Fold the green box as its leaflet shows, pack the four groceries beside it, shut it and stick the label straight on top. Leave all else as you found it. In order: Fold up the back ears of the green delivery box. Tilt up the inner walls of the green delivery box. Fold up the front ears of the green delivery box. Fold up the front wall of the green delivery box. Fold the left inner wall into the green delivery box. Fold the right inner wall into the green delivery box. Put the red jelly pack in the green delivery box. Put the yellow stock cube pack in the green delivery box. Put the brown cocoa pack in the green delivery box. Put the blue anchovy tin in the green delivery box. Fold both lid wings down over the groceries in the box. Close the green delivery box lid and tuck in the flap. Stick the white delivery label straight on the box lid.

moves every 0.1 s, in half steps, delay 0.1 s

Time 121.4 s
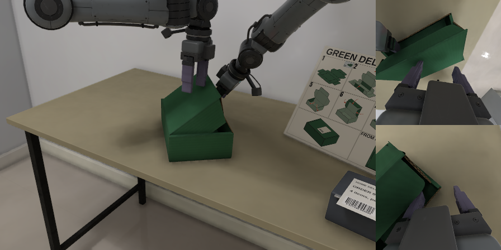C527 R523613517460584537552488585075e573509436 L504587476495599491454490412076e424529447

L502506499510500494491
L502512499519500488485
L500518500526502486500
L500520500530502484473
L500520500530500484500
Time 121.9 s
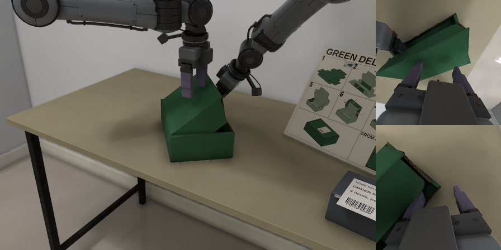C527 R523613517460584537552488585075e573509436 L505590476504600508454509412070e416528453

L501522496528500484500
L501522496530502484500e508478607
L499522496530502484500e534482590
L499520498526500487500
L499516498518500492500
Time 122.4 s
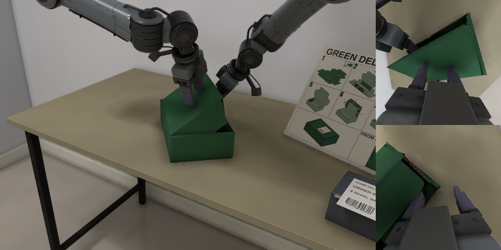C527 R523613518460584537552488585075e573509436 L505594477520591537459542419048e415522482

L496512499511502496500
hold
hold
hold
L488514497504494501500
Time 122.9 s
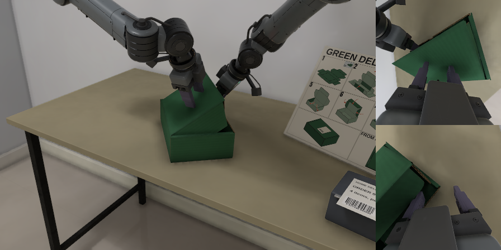C527 R523613518460584537552488585075e573509436 L506595476524587543460549423048e421521488

L481518494506490499500
L474524490510488500500
L470526489512486501500
L474522488511486498500
L475520484511486498500e577492512
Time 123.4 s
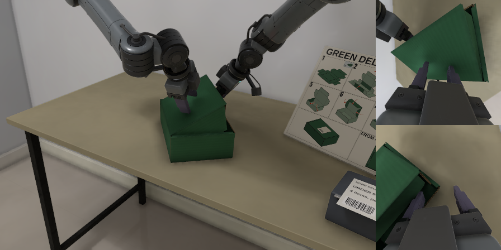C527 R523613518460584537552488585075e573509436 L501598475521583552470556423048e429522488

L471522485511486498500e607474533
Re503496505 L471522491513484499500e598474521
L468526486499488504500e505498497
L477526482483494510500
L480528481476498513500
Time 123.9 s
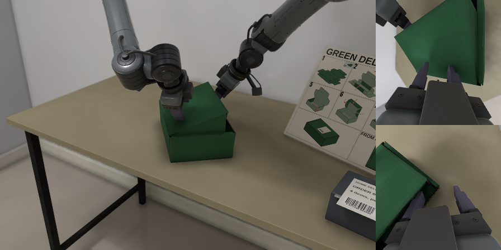C527 R524613518460584537552488584075e573509436 L496602472517580558481560422047e447518492

L486530480479502510525
L485528476482504508500
L482526471484504509500
L481526465485504511500
L481526459485504511500
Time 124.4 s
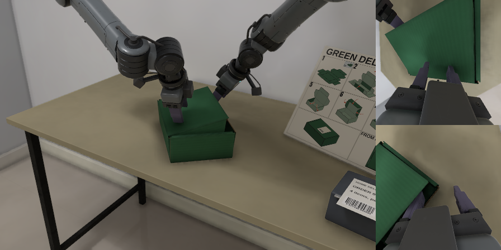C527 R523613518460584537552488585076e573509436 L496605472514588545481547414049e424522486

L479528456
L478532452491506510500
L481532457
hold
hold
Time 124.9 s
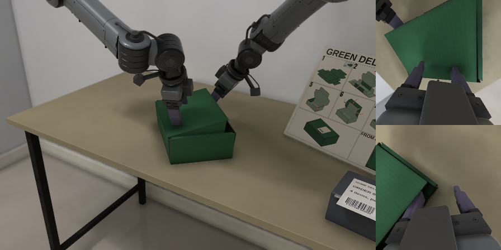C527 R522613517459584536552489585076e573509436 L495604472513590542482543412068e419522484

hold
L486540456483508512500
L484552453472508516500
L482560453474508514500
R501504488498500500500 L503500486504500499500
hold
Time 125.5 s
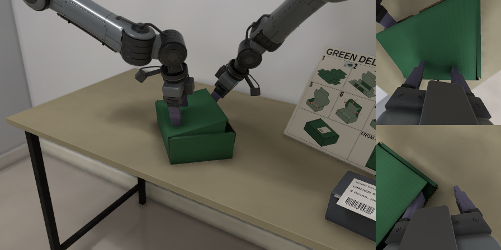C527 R522613517459584536551489585076e573509436 L495606472510595530480531407067e410524474

L503506497506500499495
hold
hold
L506510501490508506500
R500502498 L511514505480516508500
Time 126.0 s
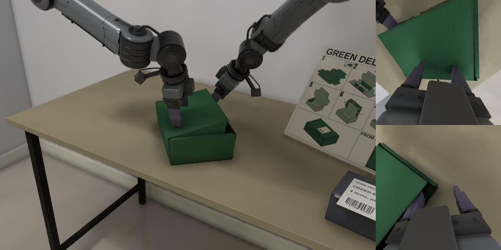C527 R522614516458584535552490585075e573509436 L496605470512593535481536409067e413523480

L511514505476518507500
L511514505476518507500
L509510504475514509500
L507506504477510509500
R503496497 L503504503486506505500
